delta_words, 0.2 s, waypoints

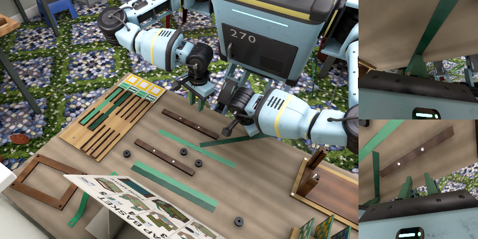R 63 692 633, 0 100 -1, -66 1 75, 32. L 263 743 538, 37 92 12, -33 1 94, 0. Base. Camera 758, 0 78 63, 100 0 0

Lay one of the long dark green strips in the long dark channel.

R right 0 L left 6 down 3 away 12 ccw 5 open 1 B500500500
